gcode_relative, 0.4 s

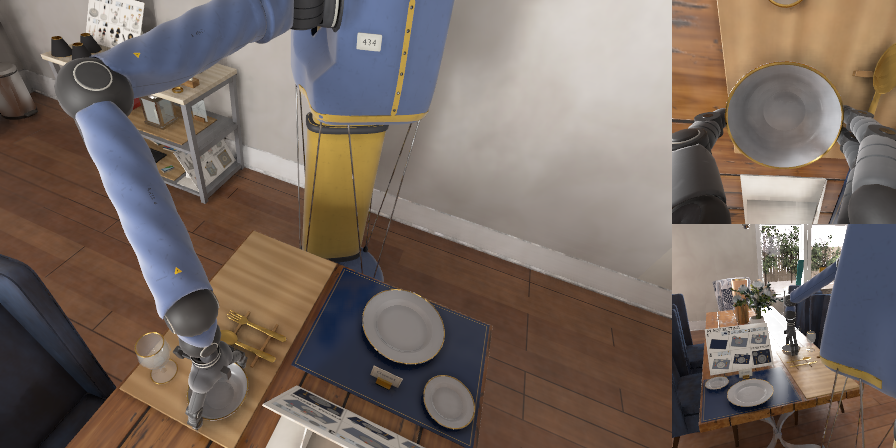R 778 -497 814, 0 0 -100, -84 55 0, 139, tips 0 -81 177, 15 80 179, -15 80 178. Camera 1159 -369 1758, -68 20 -70, 18 98 10

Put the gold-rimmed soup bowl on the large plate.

G91 G1 X0.0 Y0.0 Z0.0 A0.0 B0.0 C0.0 S117.5
M100 (thumb) 0.0 11.0 1.8
M100 (index) 0.0 -8.2 1.8
M100 (middle) 0.0 -8.3 1.8
